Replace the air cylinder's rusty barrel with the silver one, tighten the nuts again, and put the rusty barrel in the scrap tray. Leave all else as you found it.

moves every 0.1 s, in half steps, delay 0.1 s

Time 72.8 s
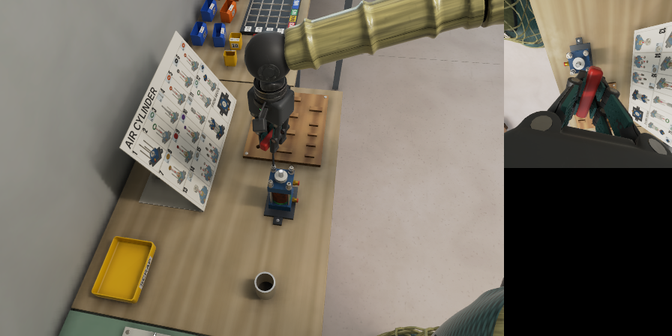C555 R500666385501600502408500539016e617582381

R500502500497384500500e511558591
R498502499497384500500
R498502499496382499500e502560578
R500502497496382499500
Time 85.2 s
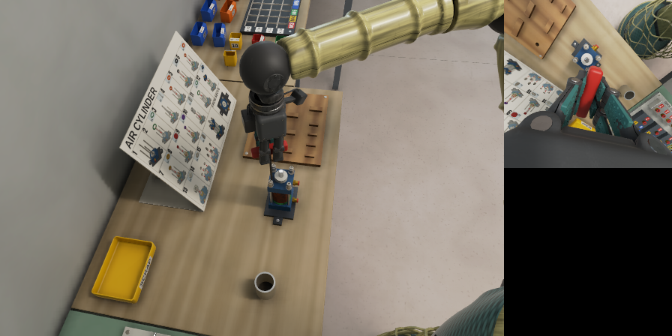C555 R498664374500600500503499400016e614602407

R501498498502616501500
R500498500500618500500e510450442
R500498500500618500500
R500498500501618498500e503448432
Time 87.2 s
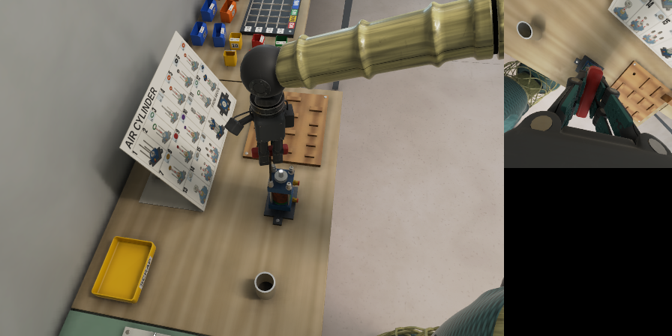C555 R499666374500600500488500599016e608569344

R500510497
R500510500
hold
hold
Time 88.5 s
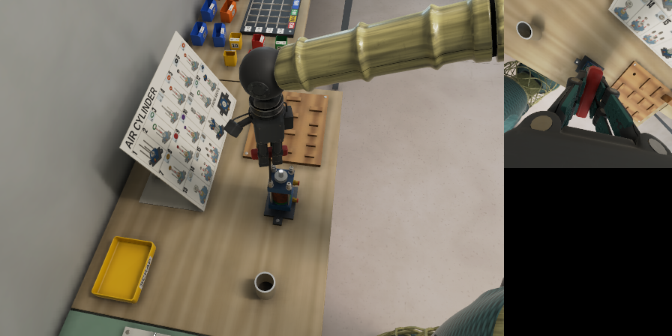C555 R499666374501600501488499599016e608569343

R502506501
hold
R500502500
Re501502508
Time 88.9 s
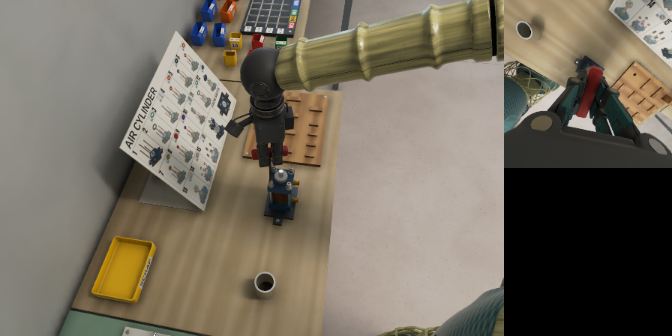C555 R499667374500600500488500599016e608569344

hold
hold
R500502500499468502500
R501502498500434500500e519512564
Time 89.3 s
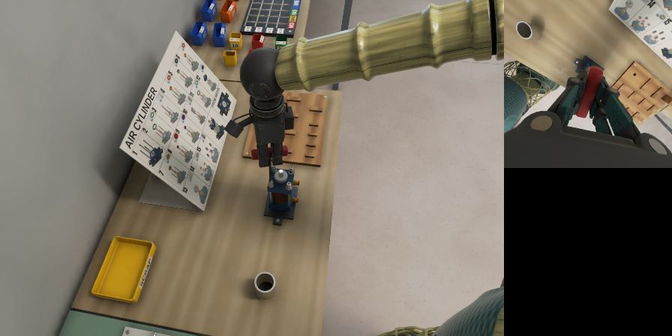C555 R499667374500600501479499598016e609569347

R500502500497406500500
R500502500497390500500e526532611
R500502500497382500500
R500502500496380502500e519548616
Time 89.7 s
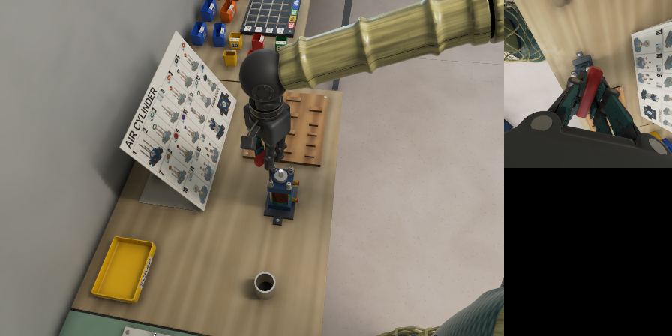C555 R499667374500600502417499556016e614575366

R499502502494380500500e515554615
R499502502496380499500e508558607
R498502499497382500500
R500502497497380500500e503560589
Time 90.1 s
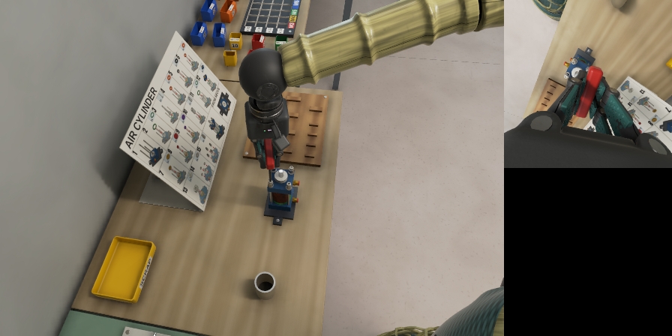C555 R498666374500600501404501471016e615586387

R500502497497380500500
R500502500496380499500e495562577
R500502500496382499500
R501502498497382500500e491560563
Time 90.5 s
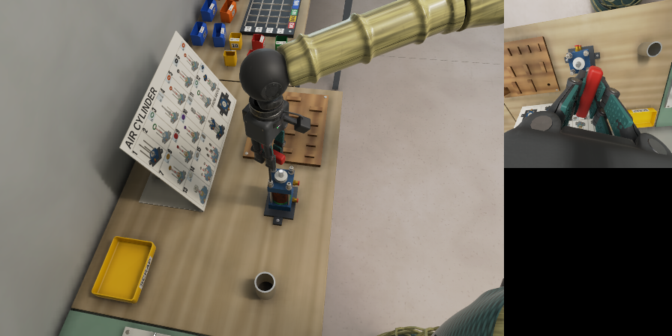C555 R498666374500600501462501408016e615597402

R501502498498382499500
R501502498498384499500e486556551
R501502498498386499500
R501502498498386499500e486550541
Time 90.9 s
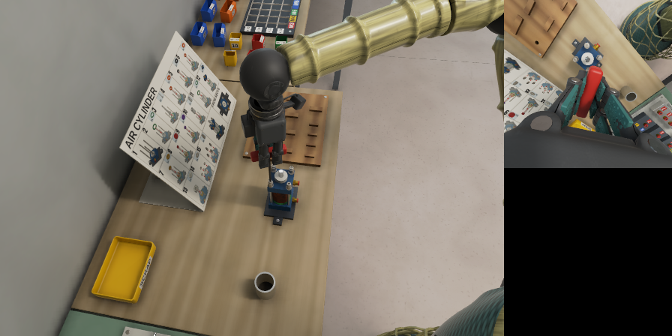C555 R498666374499600500545501411016e612608413

R501502498498386499500
R500502500498388499500e484548534
R500502500498390499500
R500502500498390499500e485544527
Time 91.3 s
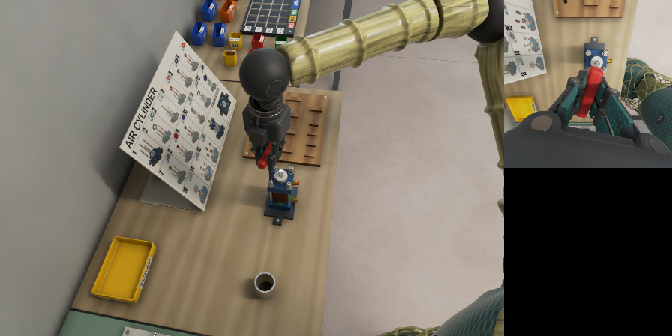C555 R498666373500600500596500473016e609618419

R501502498500390500500
R501502498500392500500e486538522
R500502500500392500500
R500502500497392500500e485540521
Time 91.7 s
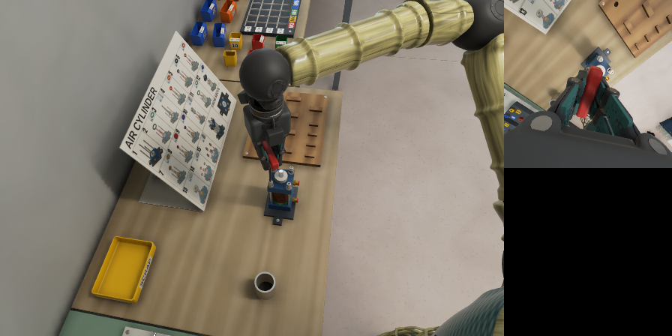C555 R498666373500600500585500552016e606626424

R500502500497392500500
R500502500499392502500e486538517
R498502499500394500500
R498502499500402500500e485532514
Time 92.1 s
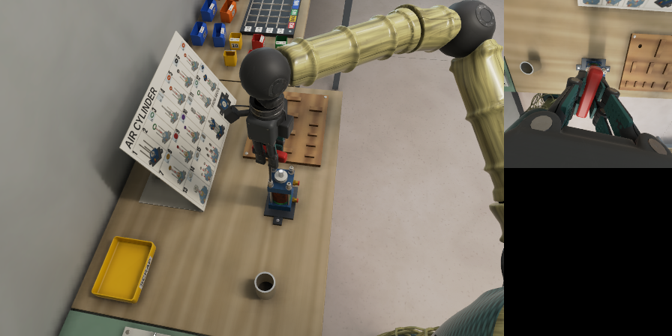C555 R498666374500600500522500597016e603633427

R498502499499416502500
R500502500499448502500
R498502499499480502500
hold
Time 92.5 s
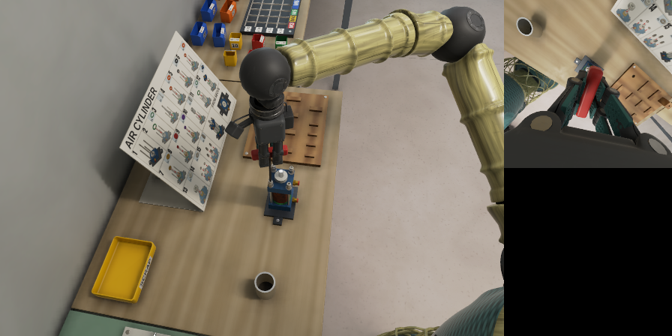C555 R499666374500600500481500598016e602636429

hold
R498492499499504502500
R500484497499512502500
R500482497500538500500e505486494
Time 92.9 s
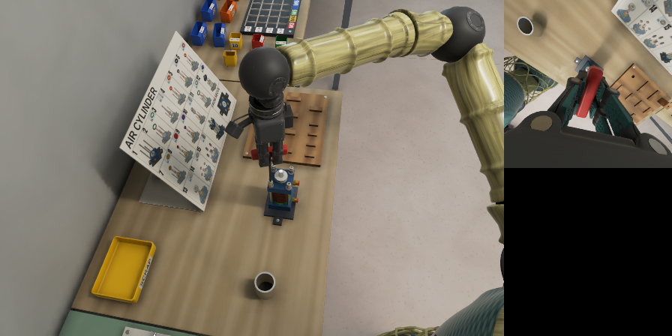C555 R498665374500600500485500599016e602635428

R501488498500566500500e506482492
R500494500500588500500e512474489
R500498500500600500500
R500500497501604498500e513466485
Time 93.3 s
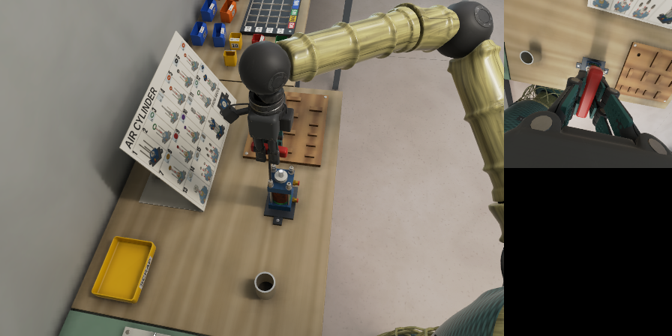C555 R499663374500600499544500590016e604630426

R500498497503606500500
R500498500502608501500e514466483
R500498500500608500500
R500500500500608500500e514466480
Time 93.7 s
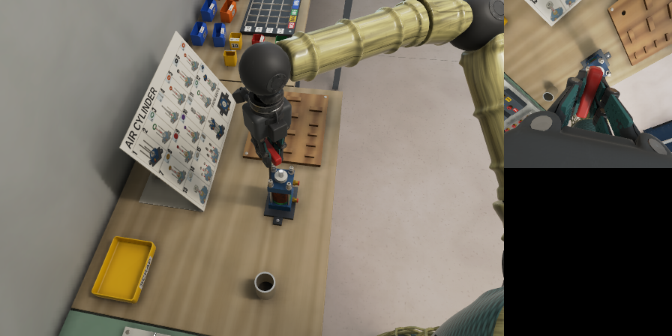C555 R499663374500600500595500531016e607623422

R498498499500606500500
R501498498500608500500e515464476
R501498498500610500500
R500500500501612498500e515458470
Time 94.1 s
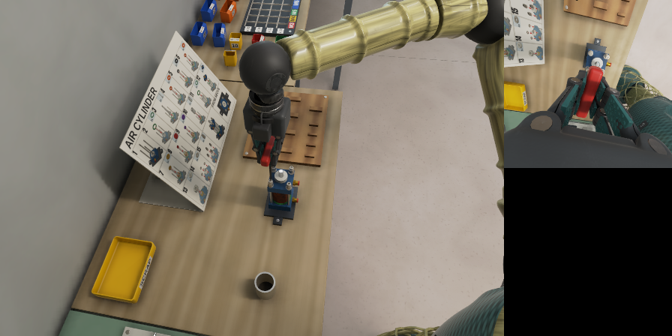C555 R499664374500600499588500453016e611614417

R500498500501612498500
R500498497500612500500e513456466
R501498498502612501500
R500498500500614500500e512454458
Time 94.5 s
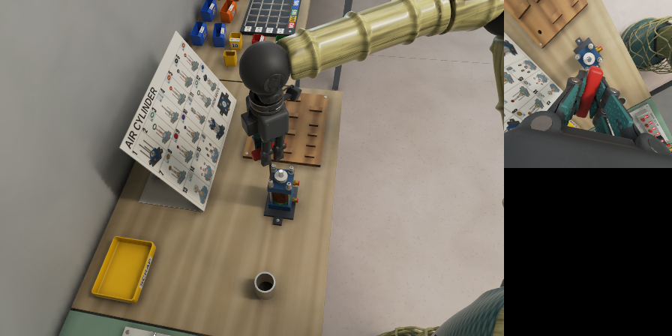C555 R499664374500600500524500403016e614605410

R498498499500616500500e509454455
R498498499501616498500
R501498498501618498500e508446441
R501498498500618500500
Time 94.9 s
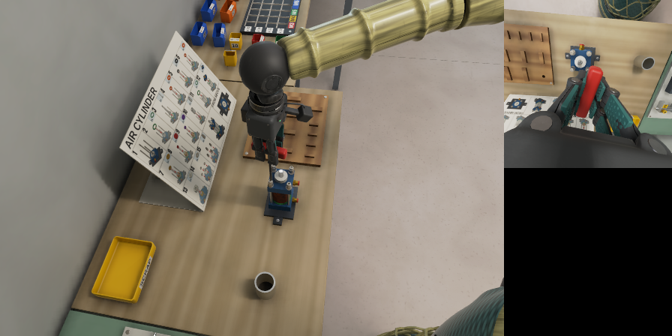C555 R499663374500600500441500419016e616594399

R500500500500618500500e506448431
R500498500501618498500e501448425
R498498499501618498500
R501498498503618500500e496450412
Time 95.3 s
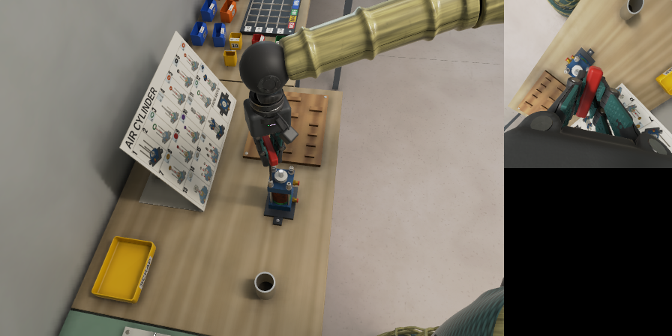C555 R498664374500600500400500494016e616582382

R501498498503618500500
R500498500500618500500e487456402
R498498499500618500500
R500500500500614500500e478466397
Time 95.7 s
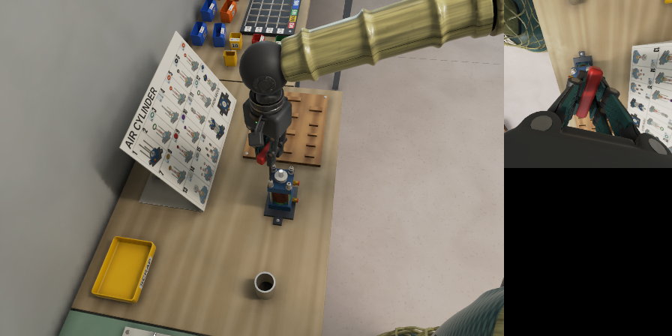C555 R499663374500600500432500573016e614573361

R500500500501598498500e479476411
R500498500501576498500
R500502500502548501500
R501504498502526501500
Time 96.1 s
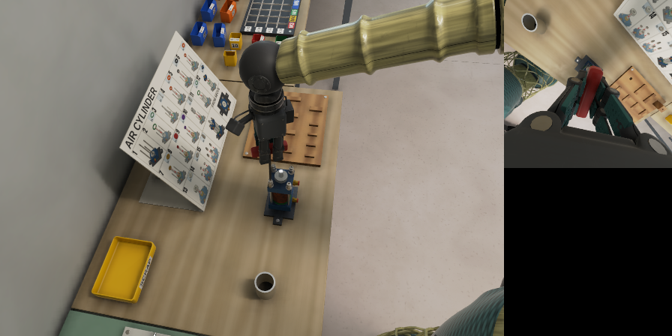C555 R498664374500600500483500599016e609569345

R503506500
R500508500e495502506
R498510499498500499500e497502510
R498508499e496502505
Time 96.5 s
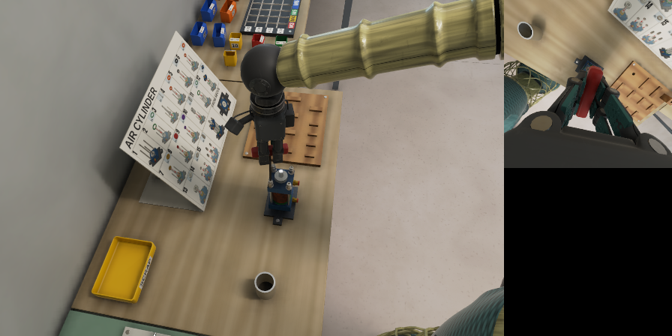C555 R499665374500600500488500599016e609569345

R498508499500500500500e496502502
R501506498
R500504500
hold
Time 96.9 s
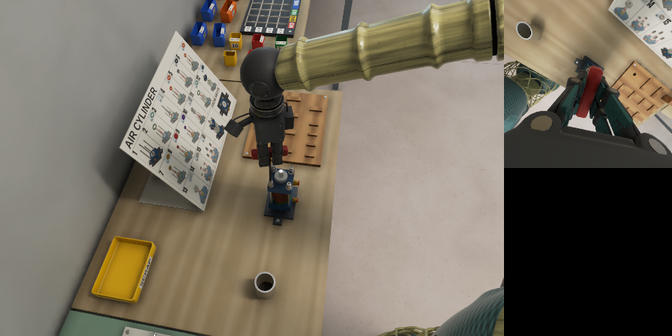C555 R499666374500600500488500599016e608569345

hold
R500502497500468500500
R500502497500434500500e519512564
R500502500499406502500
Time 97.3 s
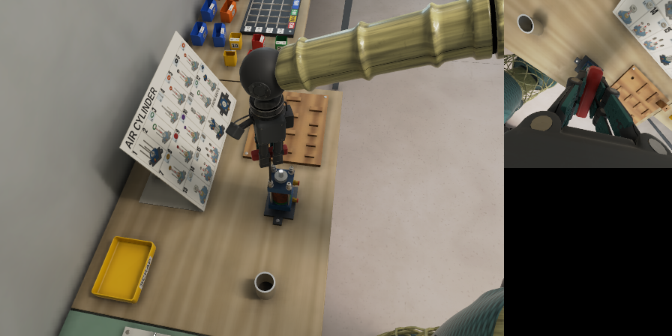C555 R499666374501600501465499594016e610570350

R500502503497390500500e528532616
R499502502497382500500
R499502502497380500500e520548615
R500502500496380502500
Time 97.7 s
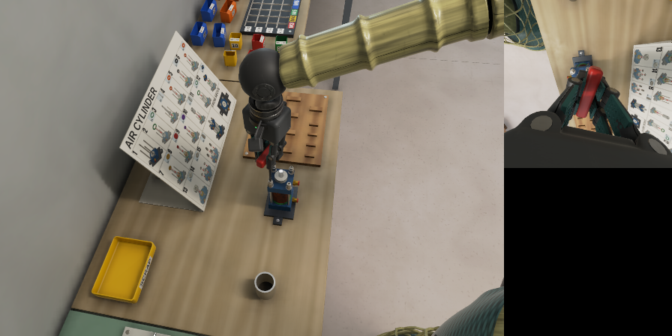C555 R498666374501600502407500537016e614577372

R500502500496380502500e513556605
R500502500497380500500
R498502499496380499500e500560592
R498502499496380499500
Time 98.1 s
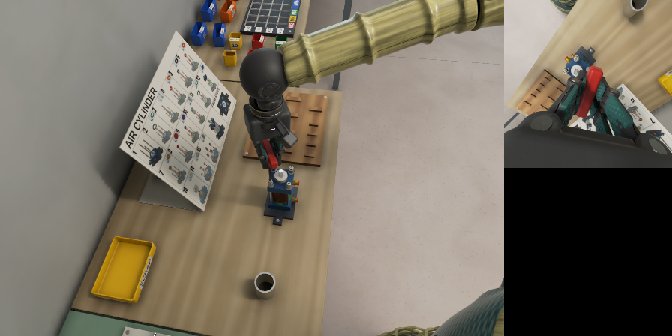C555 R498666374500600501413501451016e616588391

R501502498497380500500e495562577
R501502498497380500500
R501502498497380500500e491560563
R501502498498382499500
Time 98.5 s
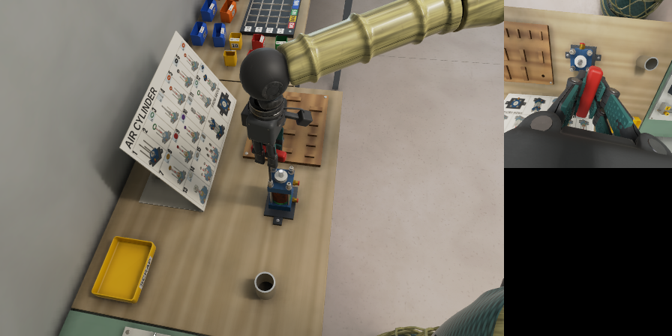C555 R498666374499600501483501401016e614600405

R501502498498386499500e486556551
R501502498498386499500
R501502498498386499500e486552541
R501502498498386499500
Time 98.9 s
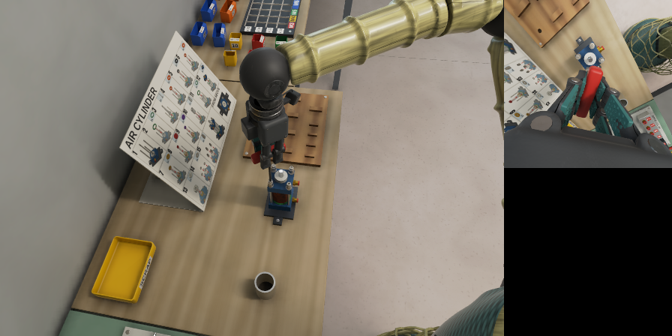C555 R498666373499600500563501422016e612611415

R501502498498386499500e484546534
R500502500498388499500
R502502501498392499500e487544528
R502502501500392500500
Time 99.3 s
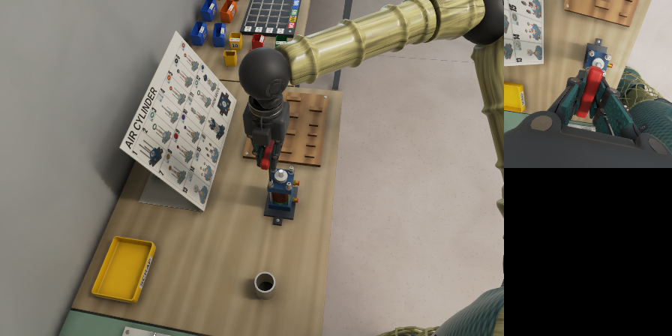C555 R498666373500600500600500494016e609620421

R500502500500392500500e486540522
R500502500500392500500
R500502500500392500500e486536520
R500502500499392502500
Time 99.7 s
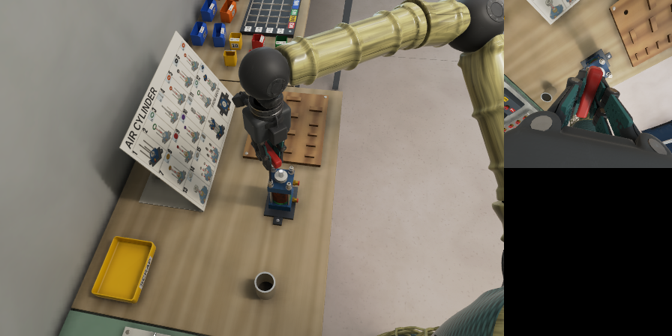C555 R498666373500600500574500568016e605628425

R500502500499392502500e487538518
R500502500500392500500
R498502499500402500500e485532514
R498502499499416502500
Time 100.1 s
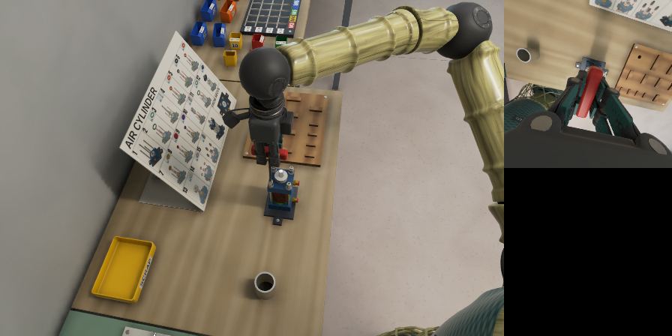C555 R498666374501600500505500600016e602634428

R498502499499446502500
hold
hold
hold
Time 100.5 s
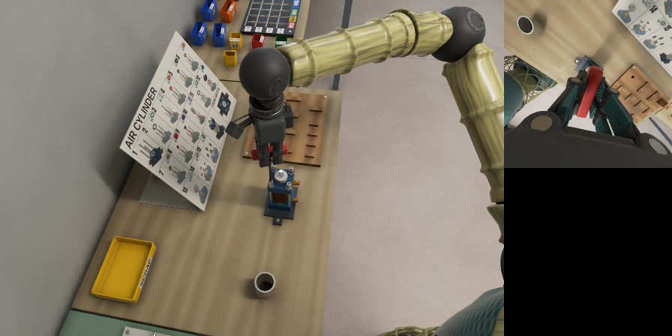C555 R498666374501600501481500598016e602636429

R498492499499504502500
R498484499499512502500
R500482497500538500500e505486494
R501488498500566500500e506482492
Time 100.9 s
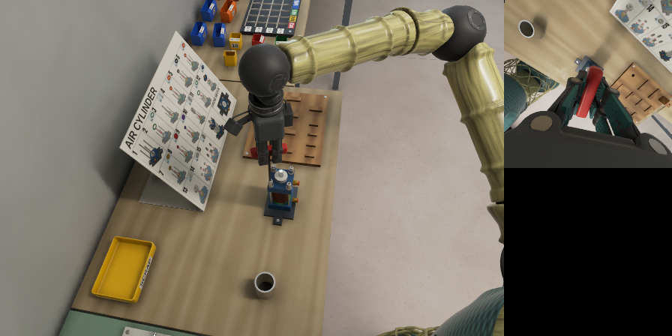C555 R498664373500600500494500600016e602635428

R500494500500588500500e512474489
R500498500500600500500
R500500497501606498500e516466485
R500498497503608500500
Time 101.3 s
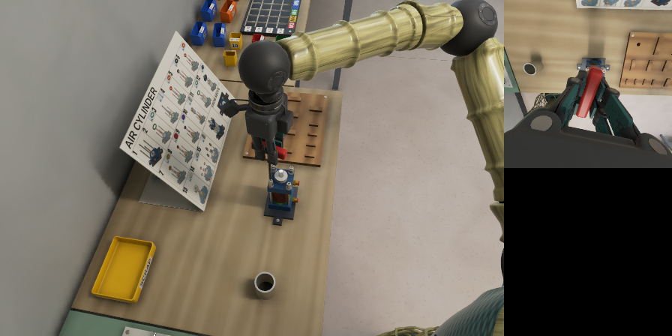C555 R498663374500600500561500579016e605628425

R501498498502606501500e514466483
R501498498500606500500
R500500500500608500500e514466480
R498500499500612500500
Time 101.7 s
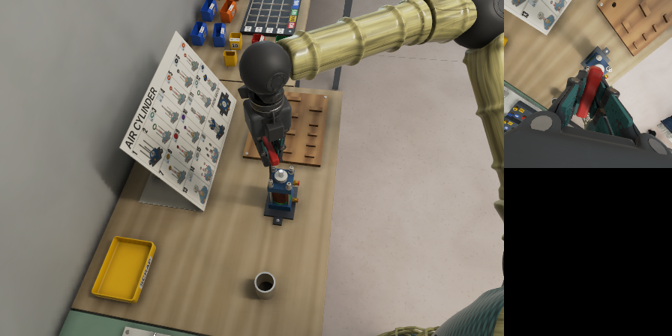C555 R498663374500600500599500512016e608621421

R500498500500612500500e515462476
R501496498500612500500
R500498500501612498500e515458470
R500498500501612498500
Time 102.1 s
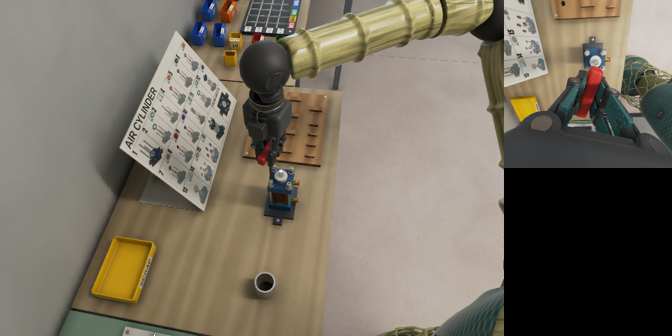C555 R499663374500600500575500434016e612612415

R498498499500612500500e514456465
R501498498502614501500e513456464
R501500498501614498500
R498500499500614500500e510450451
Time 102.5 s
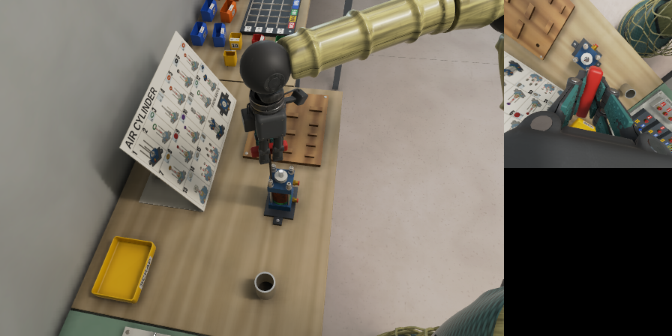C555 R499663374500600500500500400016e614602407

R498498499500616500500e510450448
R501498498501618498500e510448442
R500498500501618498500
R500498500500618500500e506446429
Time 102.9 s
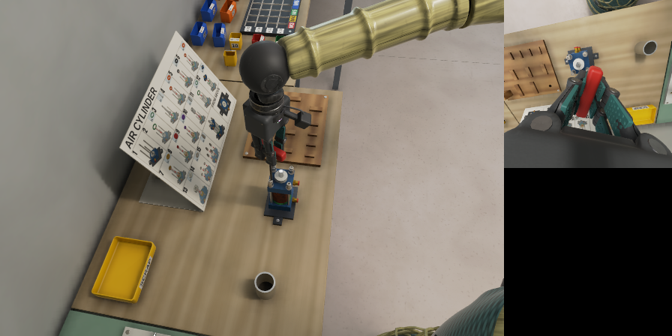C555 R499663374500600500424500435016e616590394

R501498498502618501500e504448425
R501498498503618500500
R500498500501618498500e494450411
R498498499500618500500
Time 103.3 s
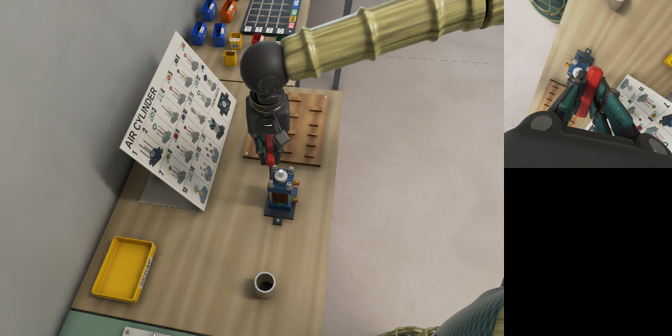C555 R499663374500600500402500518016e616579377

R500500500500618500500e487458402
R501498498500618500500e482462398
R500498497501614498500e478468397
R498498499501594498500
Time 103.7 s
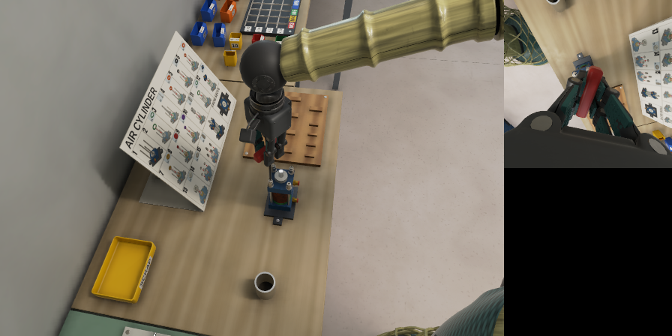C555 R499663374500600500451500587016e612571355

R500500500501572498500
R502502501502546501500e487492457
R500504500502524501500
R500508500500510500500
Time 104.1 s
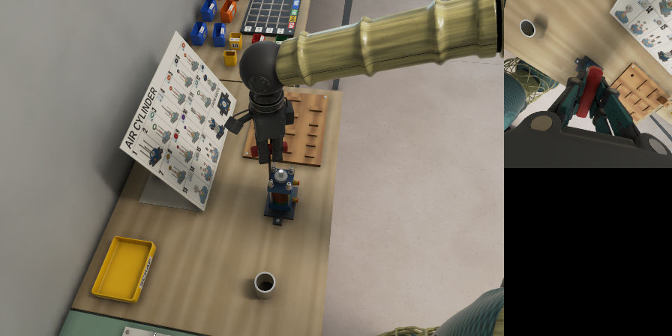C555 R499664374500600500487500599016e609569344

R500510500
R498508499
R501506498
R501508498
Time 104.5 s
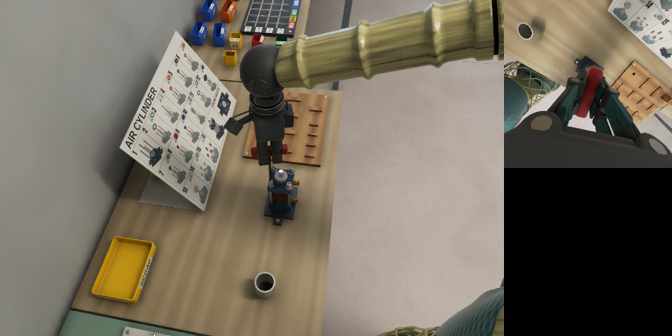C555 R499666374500600500488500599016e608569344

R498506499
R498504499
hold
hold
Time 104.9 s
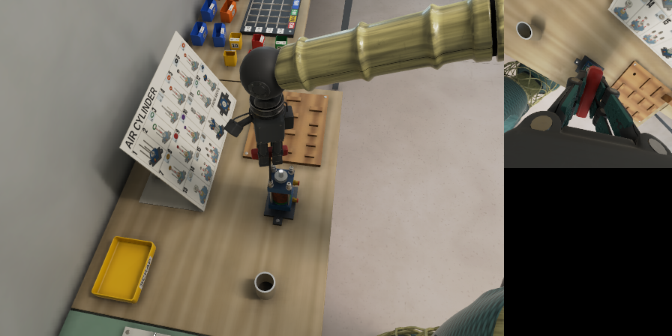C555 R499666374500600500488500599016e608569344

R500502500500468500500
R500502500500434500500e521512568
R500502500497408500500
R500502503497394500500e527532613
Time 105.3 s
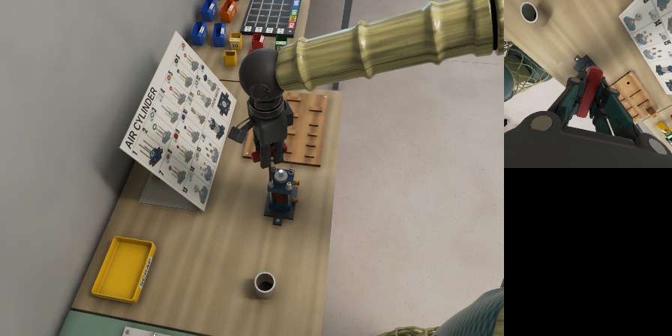C555 R499666374501600501449499586016e611571354

R500502500497386500500
R500502500497382500500e520544612
R500502500497382500500
R500502500494384500500e511554604
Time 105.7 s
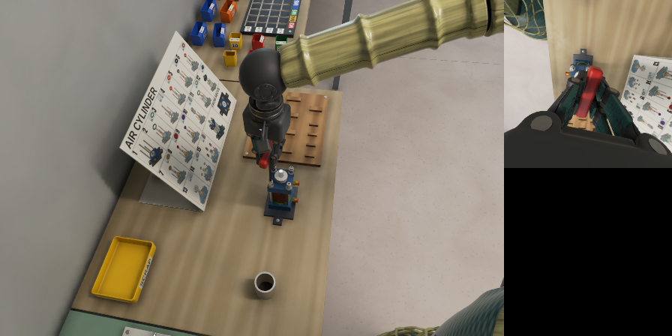C555 R498666374500600502402500518016e615579376

R498502499496384499500e506558600
R498502499497382500500
R498502499497382500500e499560584
R501502498497384500500
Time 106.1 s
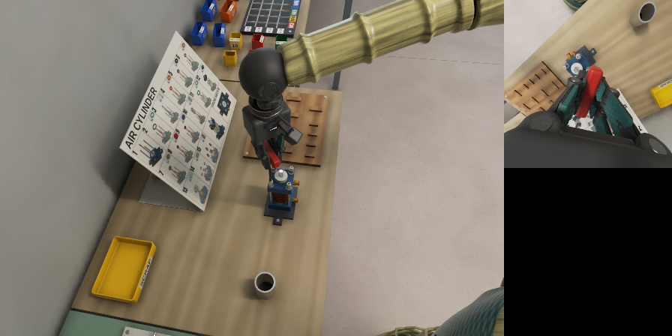C555 R498666374500600502422501437016e615590394

R500502500496384499500e494560571
R501502498496384499500
R501502498498384499500e488558558
R501502498498384499500
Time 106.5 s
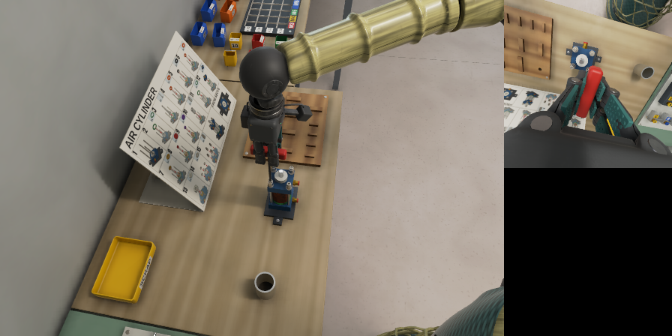C555 R498666374499600501497501400016e614602407

R501502498498384499500e487554546
R501502498498388499500
R501502498498390499500e486548538
R501502498498390499500
